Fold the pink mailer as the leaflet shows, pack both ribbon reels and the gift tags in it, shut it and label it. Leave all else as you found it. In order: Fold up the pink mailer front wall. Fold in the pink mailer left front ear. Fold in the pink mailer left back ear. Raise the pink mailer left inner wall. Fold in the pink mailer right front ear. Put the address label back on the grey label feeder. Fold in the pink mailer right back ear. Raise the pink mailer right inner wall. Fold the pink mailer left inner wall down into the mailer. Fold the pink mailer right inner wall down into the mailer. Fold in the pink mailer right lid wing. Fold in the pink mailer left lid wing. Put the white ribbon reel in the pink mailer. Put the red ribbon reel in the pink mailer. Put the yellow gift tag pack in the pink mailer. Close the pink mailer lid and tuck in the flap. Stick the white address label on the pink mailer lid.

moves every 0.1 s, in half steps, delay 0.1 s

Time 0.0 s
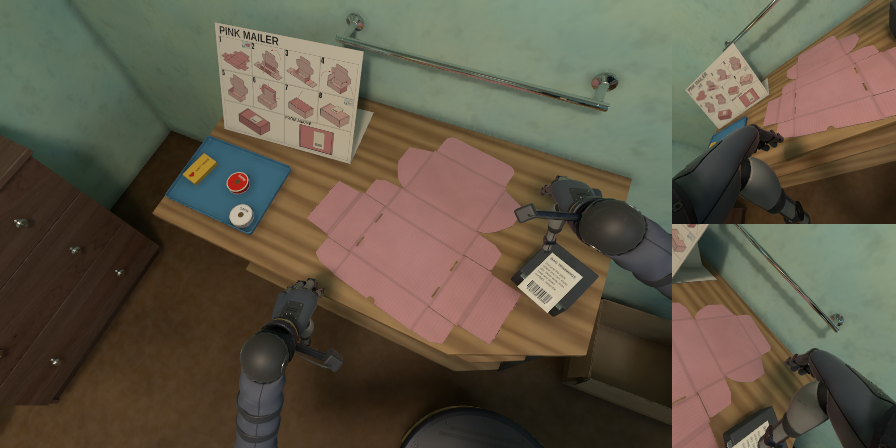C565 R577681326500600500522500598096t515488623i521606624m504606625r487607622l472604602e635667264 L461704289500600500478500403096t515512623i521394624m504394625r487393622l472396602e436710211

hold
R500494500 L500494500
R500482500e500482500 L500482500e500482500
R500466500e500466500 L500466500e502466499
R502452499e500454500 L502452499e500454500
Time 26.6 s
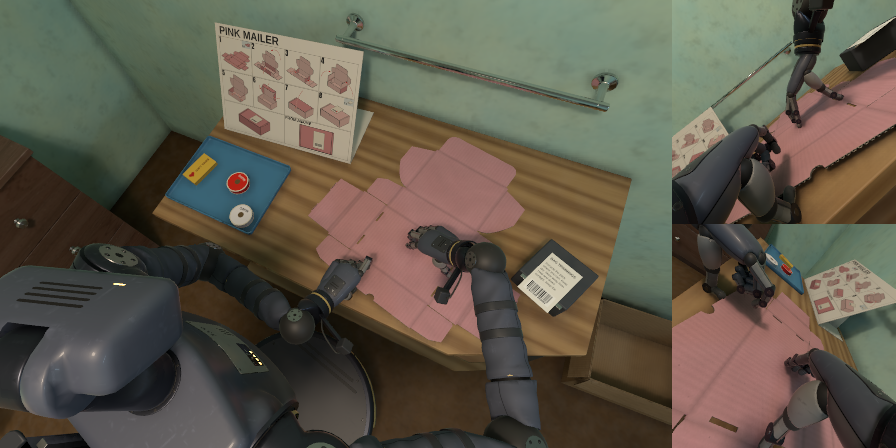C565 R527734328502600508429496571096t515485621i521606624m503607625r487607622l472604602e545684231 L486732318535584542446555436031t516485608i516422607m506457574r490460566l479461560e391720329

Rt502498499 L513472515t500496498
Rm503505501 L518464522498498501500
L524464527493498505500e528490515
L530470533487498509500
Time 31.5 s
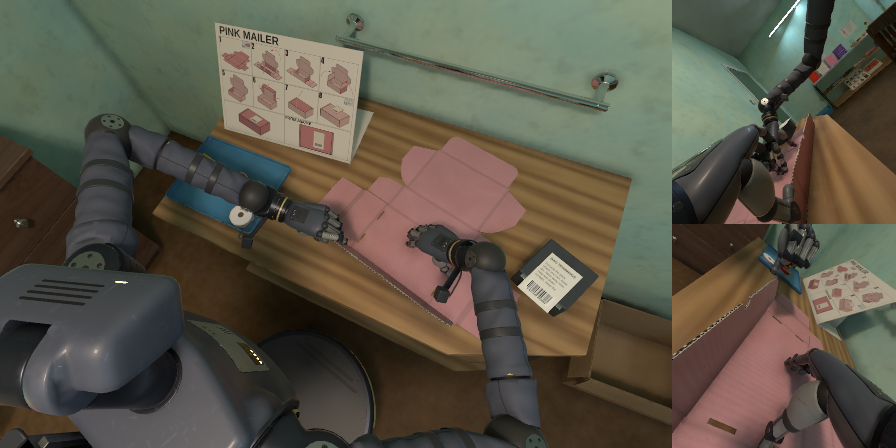C565 R527734329502600509430495571096t515484620i521606624m504607625r487607622l472604602e545685231 L472717334557580481432559543030t516484607i516422607m506457574r490460566l479461560e368649376

L490532492504536492500e545492508
L499522506503528493500e535500505
Rt499500500 L512506528e521502502
L525494543e516500501
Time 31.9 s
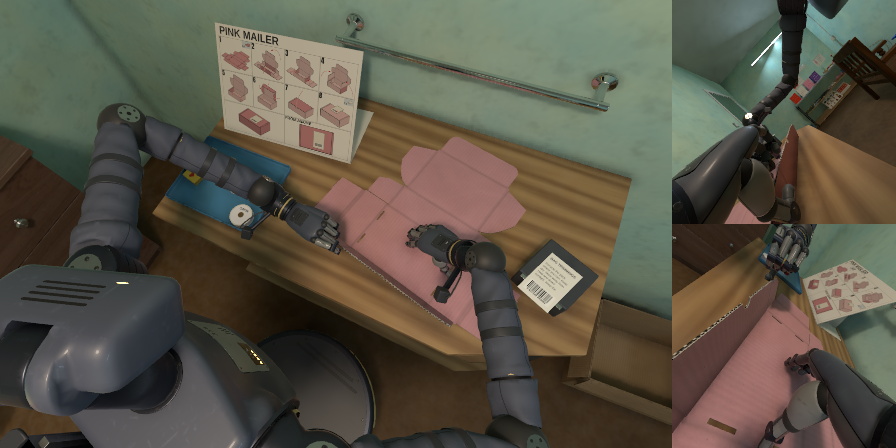C565 R527734329502600509430495571096t515484620i521606624m504607625r487607622l472604602e545683231 L470722334556577471446561558030t516484607i516422607m506457574r490460566l479461560e375648377

L534494545e516506501
L543496541e526510502
L550498533e536510502
Rm504490503 L554500521501500502500e546504502
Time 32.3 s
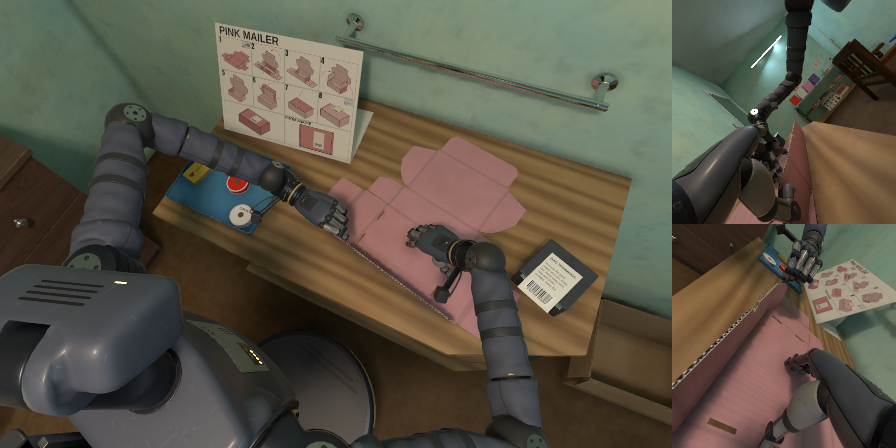C565 R527734329502600509430495571096t515484620i521606624m504607625r487607622l472604602e545683231 L477720343556577471446561558030t516484607i516422607m506457574r490460566l479461560e380649377

L556500510505500504500t499501500e547502501
L555500495506498505500e549496500
L553500485505498507500e548492498
L542500473506498508500
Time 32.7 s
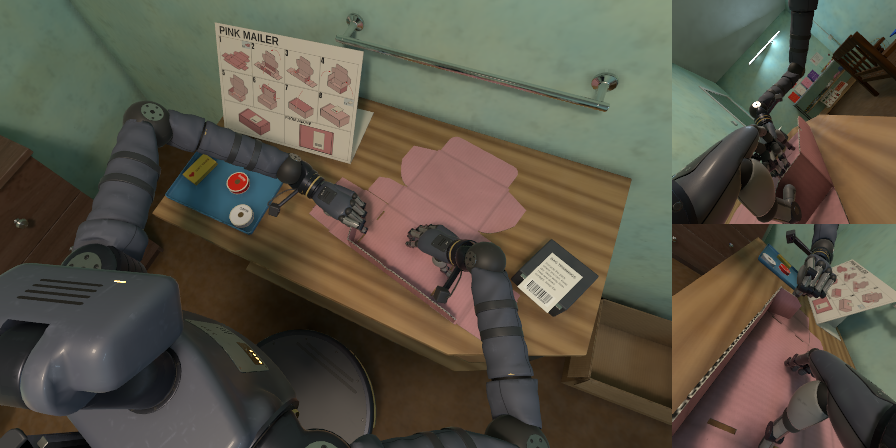C565 R527734329502600509430495571096t515484620i521606624m504607625r487607622l472604602e545684231 L488720343554580473444558560031t516485607i516422607m506457574r490460566l479461560e390648377

L534496464507498507500
L525498458506498505500
L518500456503498505500t500499499
L511502456503498505500
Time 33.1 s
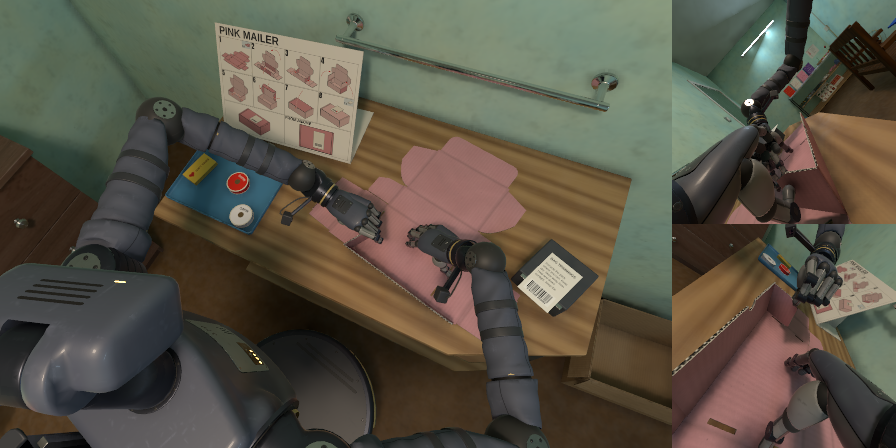C565 R527734329502600509430495571096t515484620i521606624m504607625r487607622l472604602e545683231 L494720336550584477441552561031t515485607i516422607m506457574r490460566l479461560e395647377

Rt500500501 L505504458503500505500
Rt501500500 L499506464
L497508471
Rt500501500 L497506482
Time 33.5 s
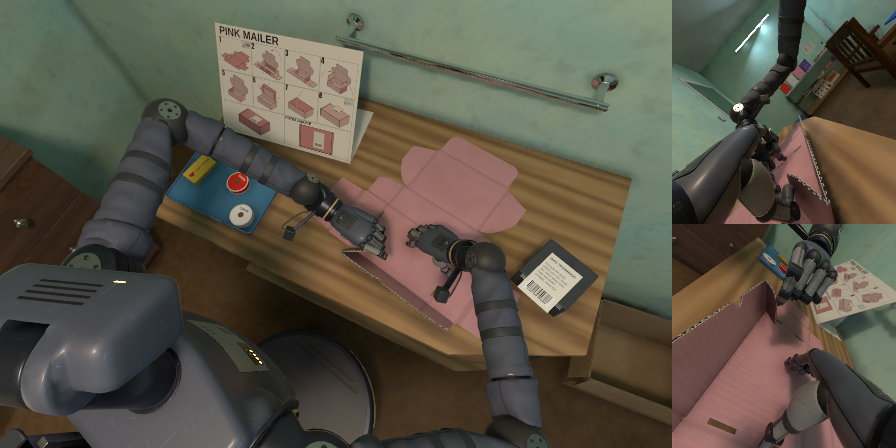C565 R527734329502600509430495571096t515484620i521606624m504607625r487607622l472604602e545683231 L494720327548585479439549562029t515483607i516422607m506457574r490460566l479461560e396649377

Rm504490502
Lt501501500
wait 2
Rm504490503
hold
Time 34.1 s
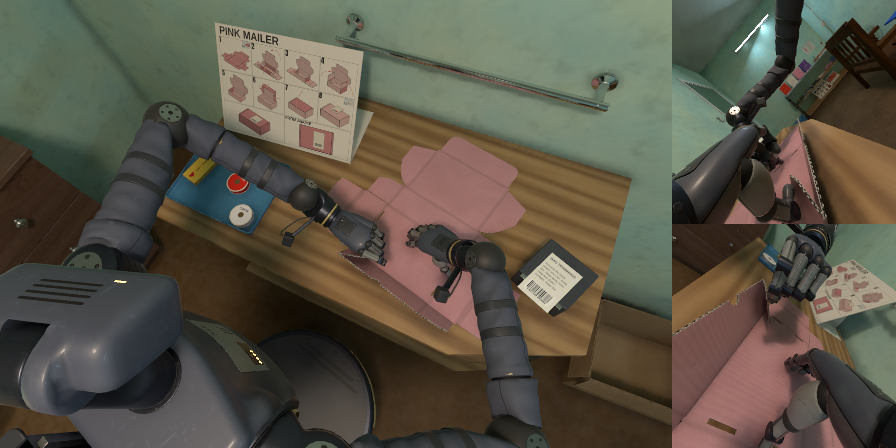C565 R527734329502600509430495571096t515484620i521606624m504607625r487607622l472604602e545683231 L494721325548585479439550562030t516484607i516422607m506457574r490460566l479461560e396650377

L503502500
hold
Rm504489503 Lt500501500
L503502500
hold
L502500506
L499492527
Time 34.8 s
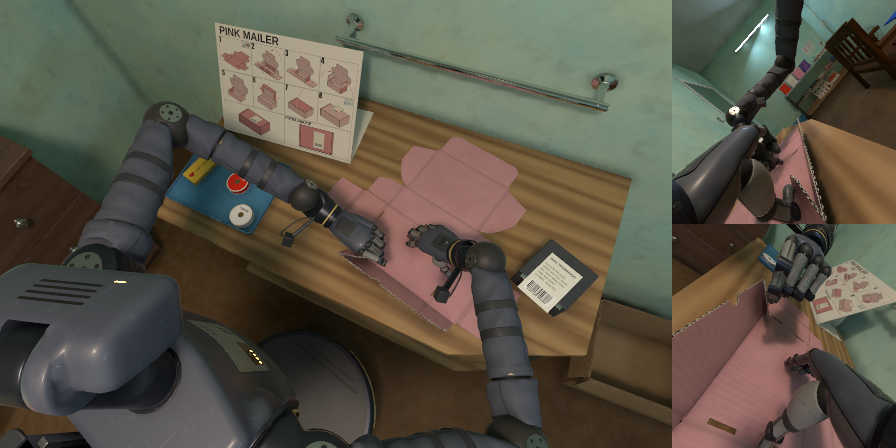C565 R527734329502600509430495571096t515484620i521606624m504607625r487607622l472604602e545683231 L494721325548585479439550562030t516484607i516422607m506457574r490460566l479461560e396650377

R499530488 L494482551
L484480560
Rm504489502 L472484558
L463486545
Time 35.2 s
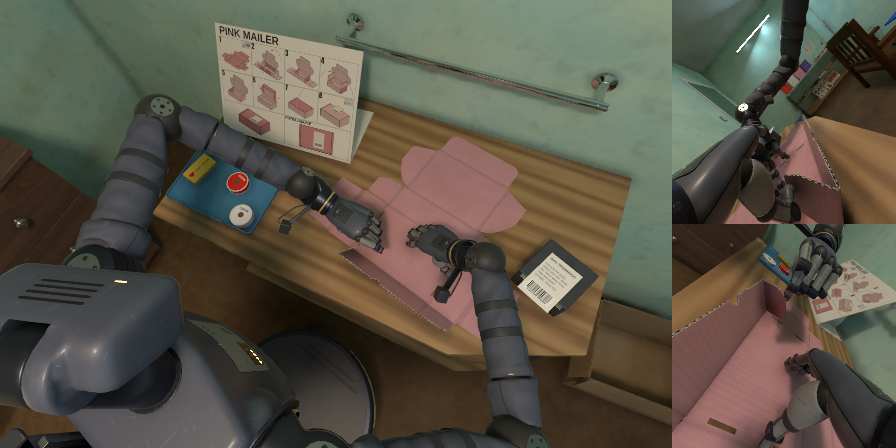C565 R527734329502600509430495571096t515484620i521606624m504607625r487607622l472604602e545683231 L491717335548585479439550562030t516484607i516422607m506457574r490460566l479461560e392642377

L465486537500496503500
L498490553501488512500t500499500
L537496577502480520500
R502528489 L555502589503476525500
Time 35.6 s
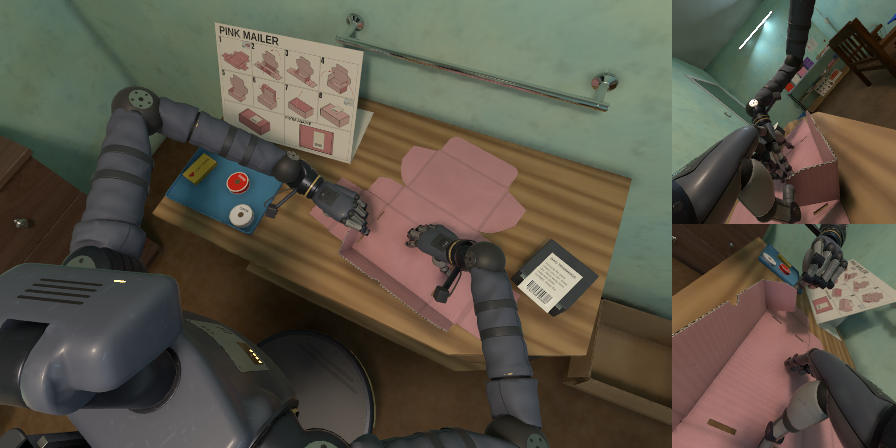C565 R526734329502600509430495571096t514484620i521606624m504606625r487607622l472604602e545683231 L487714346545587482433546558030t516484607i516422607m506457574r490460566l479461560e391635377

L551506591503474525500e554472489
L542512595503474525500e546486490
L533518596502474523500e543500492
L529526597502474523500e545506491
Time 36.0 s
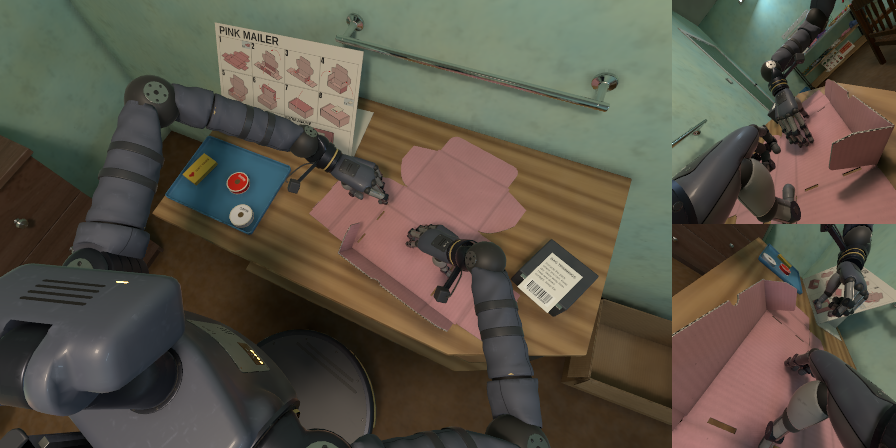C565 R527734329502600508430495571096t515484620i521606624m504607625r487607622l472604602e545684231 L496716366531595491417532545030t516484607i516422607m506457574r490460566l479461560e402631375

Rm504488503 L524538590503474525500e549516490
L519554577504474524500e543532492
L514568559503476522500e541546493
L508572533501478519500e534546493
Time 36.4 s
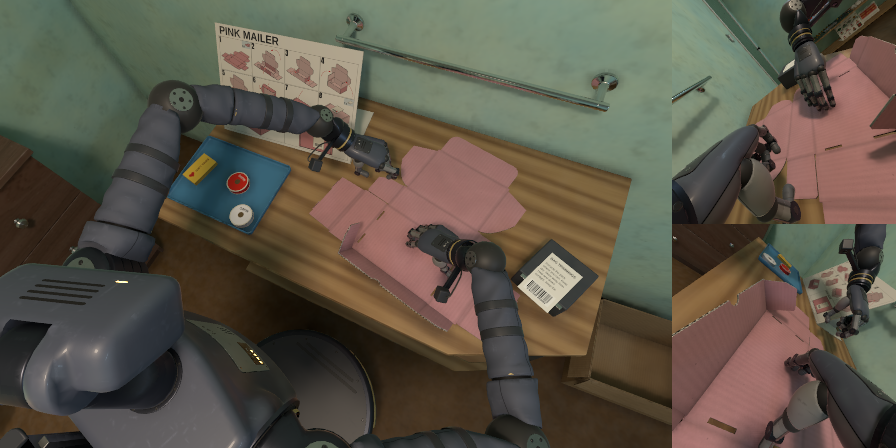C565 R527734329502600508430495571096t515484620i521606624m504607625r487607622l472604602e545684231 L500725384515599496405516529030t516484607i516422607m506457574r490460566l479461560e412638373

L505568514503484515500e527540493
Re497504507 L503556500503490508500e514536495
Rm504487503e497504507 L507542495e506534498
L515524490500500500500e505524497
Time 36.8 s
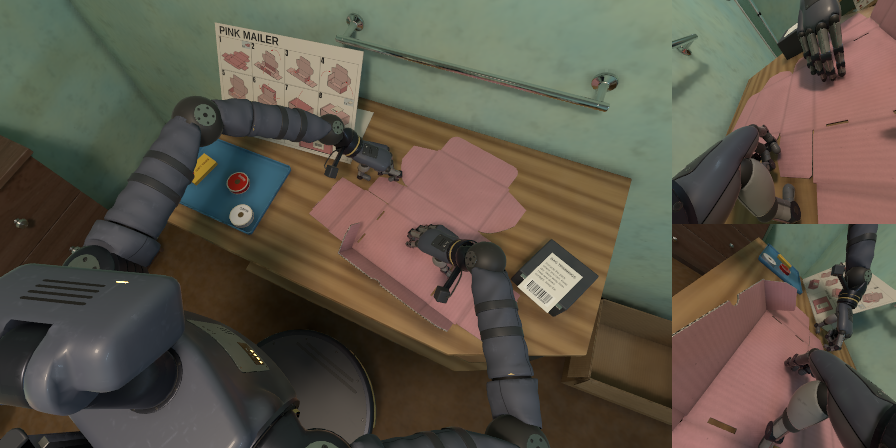C565 R527734329502600509430495571096t515484620i521606624m504607625r487607622l472604602e545684231 L500737387507600498402507519030t516484607i516422607m506457574r490460566l479461560e415644372

L519518482499502498500t500501500e503524498
Rt501500500 L516512484494502485500
Rm505487502 L506504491491500470500
L500498493490500461500
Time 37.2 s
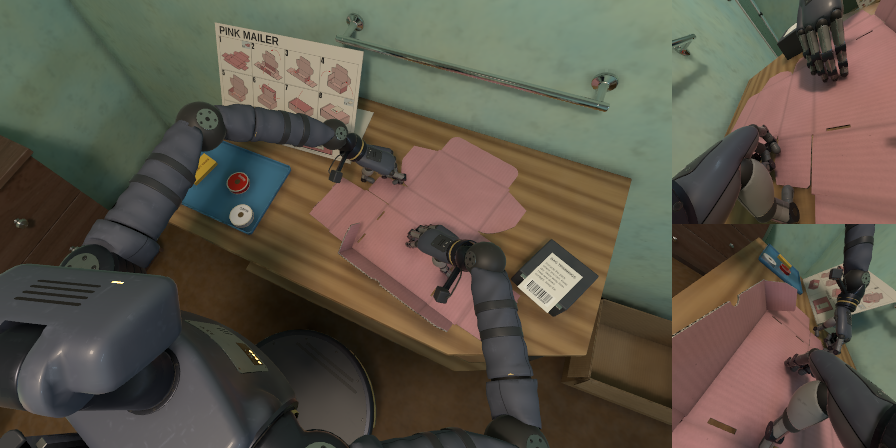C565 R527734329502600509430495571096t515484620i521606624m505606626r487607622l472604602e545683232 L503737385514599497403514519031t514485607i516422607m506457574r490460566l479461560e410651373

L499494496491502460500t503500500
L501492494491502460500t504499500
Rm503490502 L501488494491500460500t505499500
L499486496491500460500
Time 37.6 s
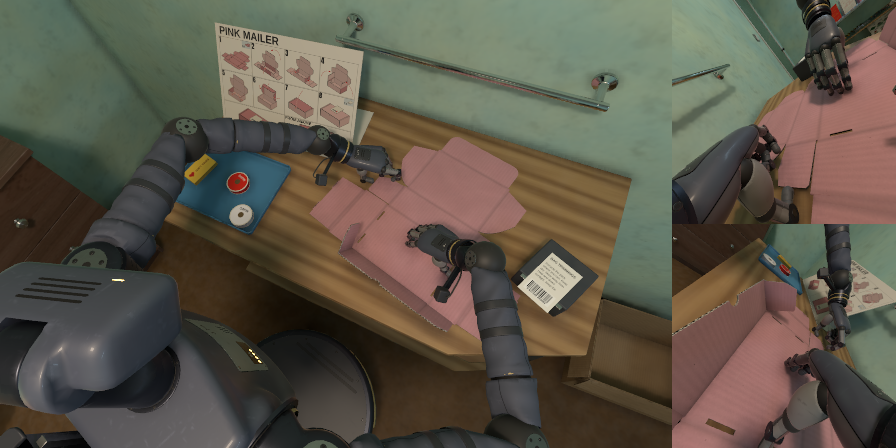C565 R527734329501600509430495571096t515483620i521606624m506604625r487607622l472604602e545683231 L503734384540591492410541518031t515485607i516422607m506457574r490460566l479461560e395666374

Rt500501501 L499484498492500464500
Rm502491503 L505478497494500477500t503499499
R500530490m501492503 L510470493
Rm501493503 L519464485500500500500
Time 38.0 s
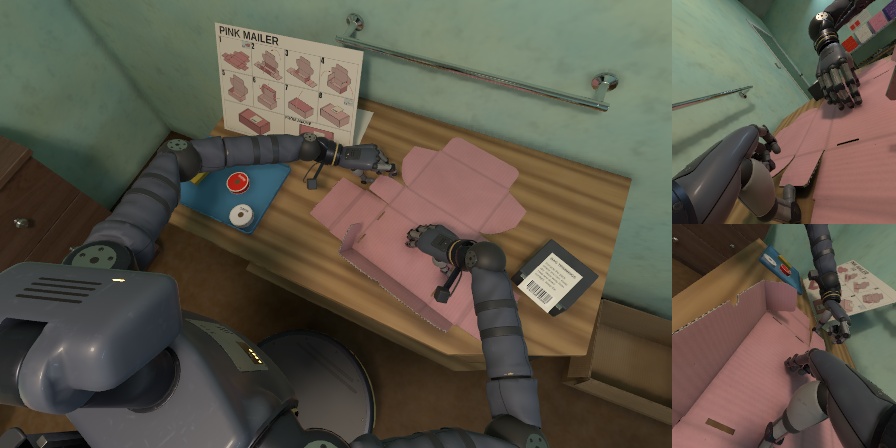C565 R527734329501600509429495571096t515483620i521606624m506604625r487607622l472604602e545683231 L503730384557582489420558516030t517484607i516422607m506457574r490460566l479461560e390673372

L525466480501500509500
L533472474503500518500
R501530492m501494502 L540480470503502525500t501500500
Rm501495502 L543486467505502528500
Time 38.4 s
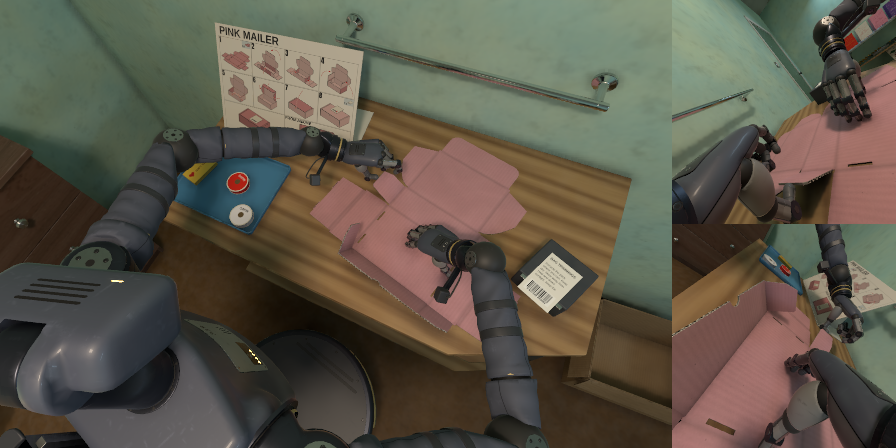C565 R526734329501600509429495571096t515483620i521606624m505604626r487607622l472604602e545683231 L508723380549586490415550516029t518483607i516422607m506457574r490460566l479461560e396661375

L541490469505500528500
Rm500495502 L541496469505498528500t499500500
L544502469507498527500
Rm500496502 L546510468506500523500
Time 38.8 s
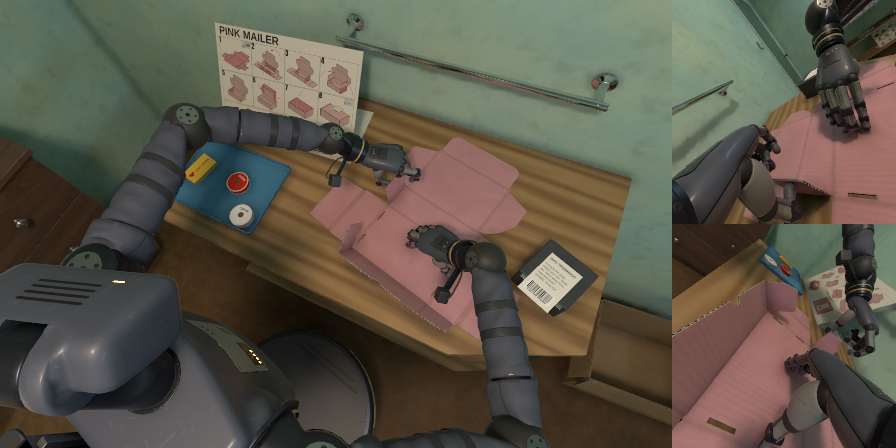C565 R526734328501600508429495570096t514484620i521606624m504605625r487607622l472604602e545683231 L516721373531595493407532518030t517484607i516422607m506457574r490460566l479461560e413644373

L543516467504500519500t499500500
L538522471
Rm501496503 L533524477
Rm501497503 L525528480
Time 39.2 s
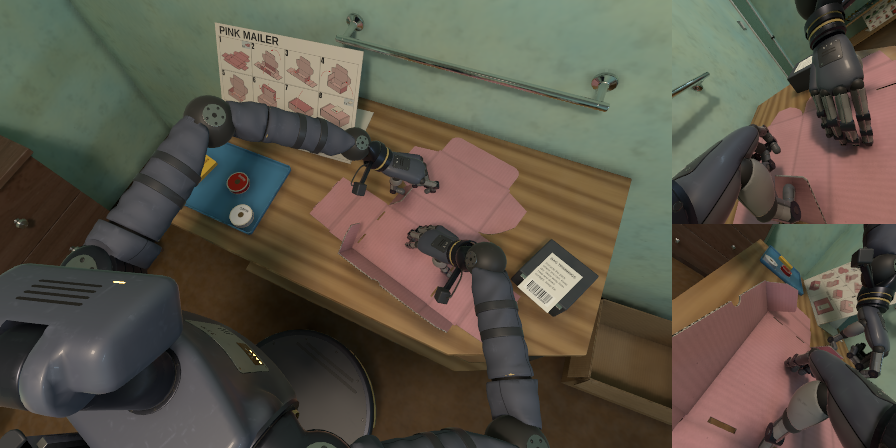C565 R527734328501600508429495570096t514484620i521606624m504605625r487607622l472604602e545683231 L523725367520598496404521519030t516484607i516422607m506457574r490460566l479461560e426641367

L523528484t500501500
L520530486
L515528490
R501530494t501500500m501498502 L509516496
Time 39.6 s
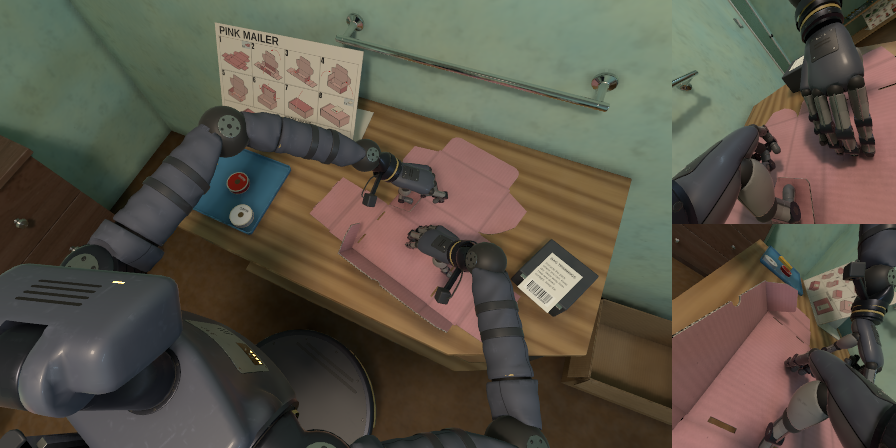C565 R527734328501600509429495570096t514484620i521606624m504605626r487607622l472604602e545683231 L528730363520598496404521519030t516484607i516422607m506457574r490460566l479461560e430646364

L504508502
Rm500498501
Rt501500500m500498501 L501504504
R499530496
Rm500498502 Lt500499500
